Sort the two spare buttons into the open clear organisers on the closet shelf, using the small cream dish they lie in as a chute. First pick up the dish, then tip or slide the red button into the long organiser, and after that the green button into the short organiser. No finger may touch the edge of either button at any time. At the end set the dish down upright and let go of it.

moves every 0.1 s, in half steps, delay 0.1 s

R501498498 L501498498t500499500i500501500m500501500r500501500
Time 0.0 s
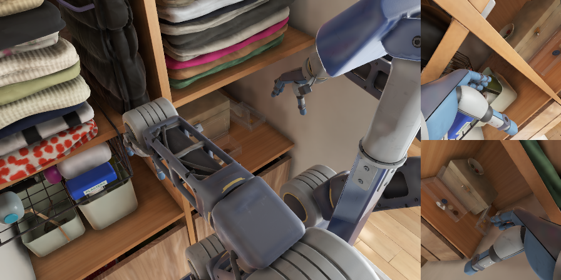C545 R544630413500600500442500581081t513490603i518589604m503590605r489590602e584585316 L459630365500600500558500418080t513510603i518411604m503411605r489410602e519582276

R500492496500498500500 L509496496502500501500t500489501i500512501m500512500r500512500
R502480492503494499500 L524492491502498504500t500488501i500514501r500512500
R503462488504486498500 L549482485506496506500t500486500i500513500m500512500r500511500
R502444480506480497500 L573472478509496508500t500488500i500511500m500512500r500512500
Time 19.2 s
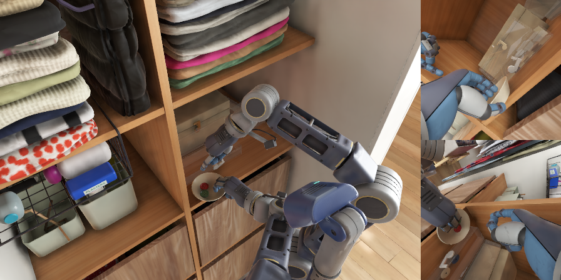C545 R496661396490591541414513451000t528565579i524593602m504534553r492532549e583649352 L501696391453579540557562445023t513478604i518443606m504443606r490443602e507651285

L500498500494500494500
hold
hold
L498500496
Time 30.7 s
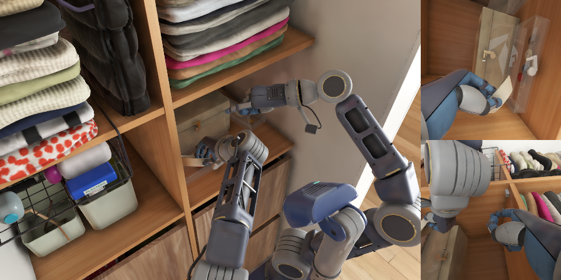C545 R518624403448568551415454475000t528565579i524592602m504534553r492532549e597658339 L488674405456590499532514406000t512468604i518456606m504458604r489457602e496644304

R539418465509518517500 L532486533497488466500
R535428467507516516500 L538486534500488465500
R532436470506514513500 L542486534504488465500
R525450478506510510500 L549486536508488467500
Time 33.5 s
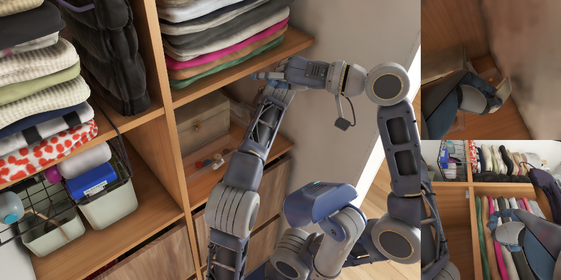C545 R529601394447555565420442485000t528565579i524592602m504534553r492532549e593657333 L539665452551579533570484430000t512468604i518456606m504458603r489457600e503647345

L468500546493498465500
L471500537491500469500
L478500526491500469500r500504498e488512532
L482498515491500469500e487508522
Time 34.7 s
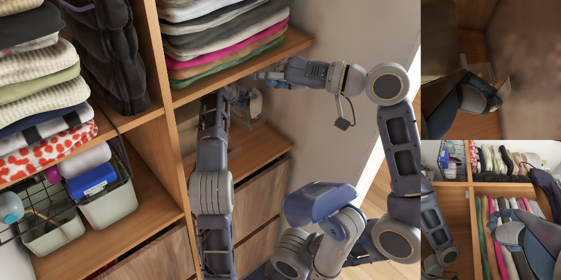C545 R529601394447555565420442485000t528565579i524592602m504534553r492532549e593657333 L527664465590538522543433440000t512468604i518456606m504458603r490456601e492652359

L499498497
hold
hold
L511498490
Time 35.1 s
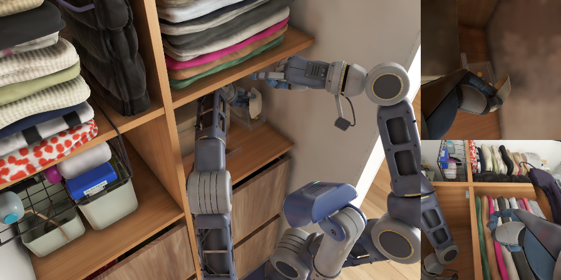C545 R529601394447555565420442485000t528565579i524592602m504534553r492532549e593657333 L526664465590537522542432440000t512468604i518456606m504458603r490456601e492652358

L520498477
L534494458502496504500
L543492442505490512500
L546486434506484522500t502471485m500505497r500503499
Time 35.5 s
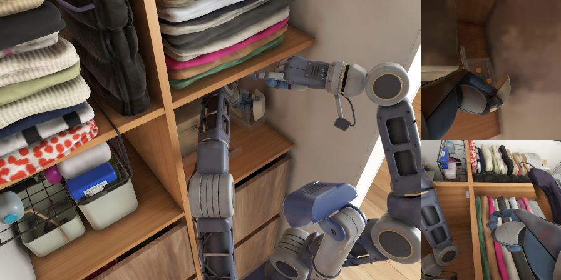C545 R529601394447555565420442485000t528565579i524592602m504534553r492532549e593657333 L532664458589538524545433440000t512468604i518456606m504458603r490456601e495648349

L541482434504480528500
L531480439504476533500
L522478448505474535500
L509478457504474537500r501505498
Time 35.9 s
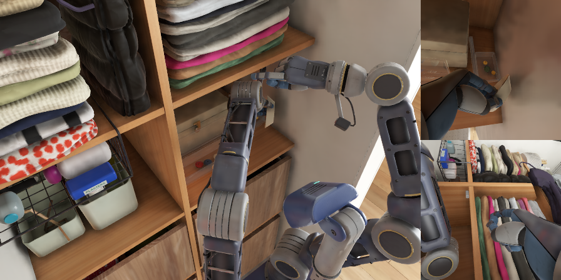C545 R529601394447555565420442484000t528565579i524592602m504534553r492532549e593657333 L539661446574555539567448447000t512468604i518456606m503458603r489456601e500645336

L500476465501472538500
L490476473499470541500
L482478480497470545500
L470478487493470547500
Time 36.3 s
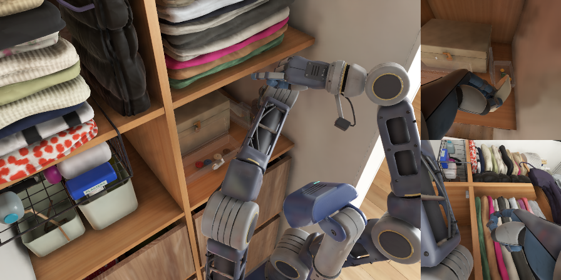C545 R529601394447555565420442485000t528565579i524592602m504534553r492532549e593657333 L537657439545573552589471464000t512468604i518456606m503458603r490456601e504645337

L461480495491470546500
L451482504489472547500
L441484509486474547500
L433486516484476546500
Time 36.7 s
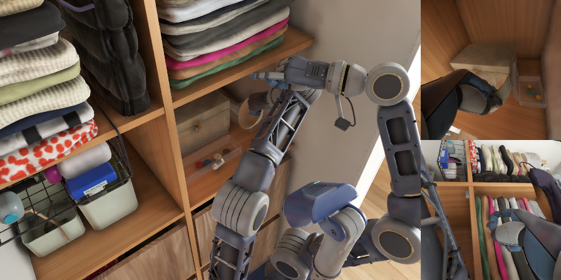C545 R529601394447555565420442485000t528565579i524592602m504534553r492532549e593657333 L527653439505586551599503485000t512468604i518457606m503458603r490456601e510649349

L423488520483480548500
L411490524480486549500
L400492527479490548500
L391498531479496548500
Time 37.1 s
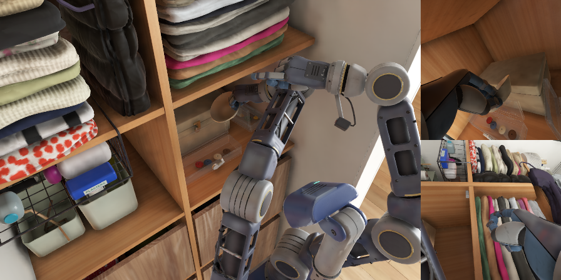C545 R529601394447555565420442485000t528565579i524592602m504534553r492532549e593657333 L508651444468587537593536495000t512468604i518457606m503458603r490456601e512653357

L387504533479500548500
L385506534480500542500
L386510535484500535500
L394514535489500526500
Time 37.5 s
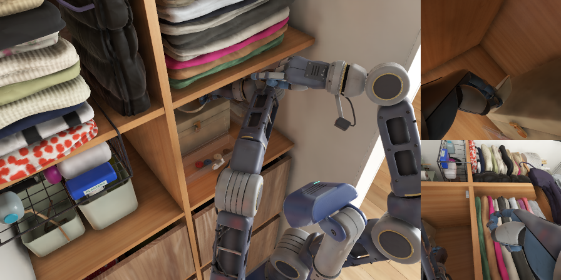C545 R529601394447555565420442485000t528565579i524592602m504534553r492532549e593657333 L482652451440577524577563488000t512468604i518457606m503458603r490456601e506653359

L405516532494500515500
L421518528m501506497r500504498
L440520523
L461522514500500500500
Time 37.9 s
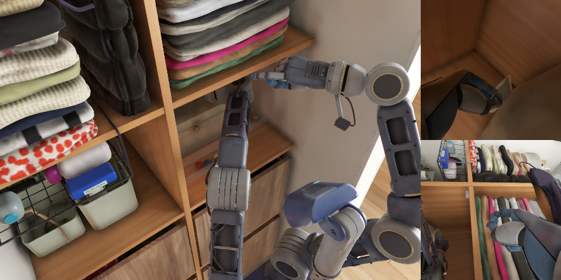C545 R529601394447555565420442485000t528565579i524592602m504534553r492532549e593657333 L462656458433572520570570485000t512468604i518457606m503458603r490456601e501655363

L479520508499500497500
L492518502
L498514499499500497500
L502508497
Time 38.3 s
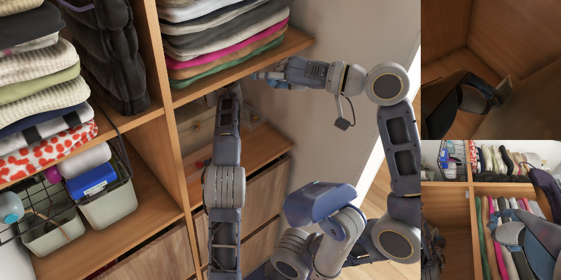C545 R529601394447555565420442484000t528565579i524592602m504534553r492532549e593657333 L458661460434573520571568485000t512468604i518457606m503458603r489456601e500655364

L502504497
hold
hold
hold
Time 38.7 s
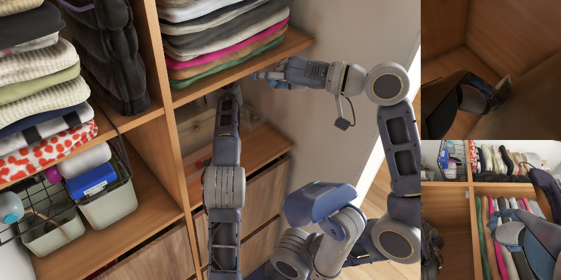C545 R529601394447555565420442485000t528565579i524592602m504534553r492532549e593657333 L458662460435573520572568485000t512468604i518457606m503458603r489456601e500655364

hold
L501498498499500497500t502477490i498517492m501505498r501503499
L500496500499500495500t500492497i499506498m500502499r500501500
L498496499498502492500t500501500i500499500m500499500r500499500
L499496497499502490500t500503500i500497500m500497500r500497500
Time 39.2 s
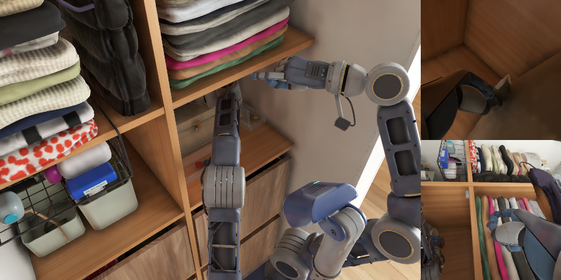C545 R529601394447555565420442485000t528565579i524592602m504534553r492532549e593657333 L458662460438576519574565483000t512470604i518456606m502458604r489456602e500655364

L499494497498500487500t500504500i500493501m500495500r500494500
L498496499496500486500t500511500i500485499m500487501r500491500
L498496499496502486500t500512500i500488499m500488501r500492500
L499494497498500487500i500493499m501491501r500492500
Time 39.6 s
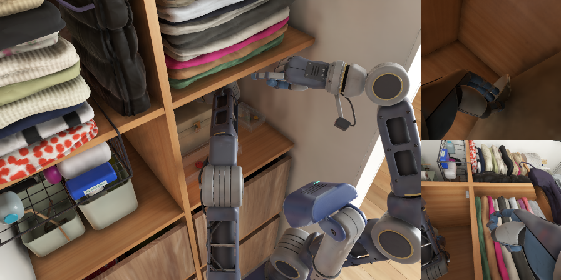C545 R529601394447555565420442485000t528565579i524592602m504534553r492532549e593657333 L457662460446582518580557482021t512479604i518444606m503447604r489447602e499656365

L502490497497500489500t500501500i500499500
L508482495496500491500t500497500
L514472492499500495500
L521466492t500504500i500494500m500493500r500493501
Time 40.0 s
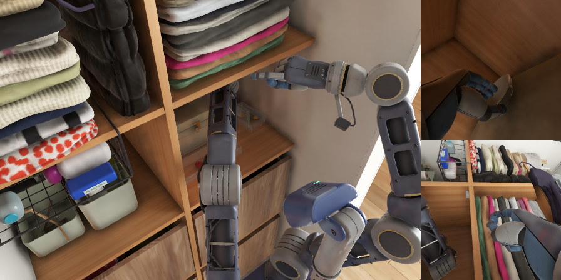C545 R529601394447555565420442485000t528565579i524592602m504534553r492532549e593657333 L459659460451586516584551481024t512480604i518442605m503443605r489442602e498657367

L532464493t500507500i500492500m500491500r500492501
L545468494r500493500
L559476498500500500500
L569486501
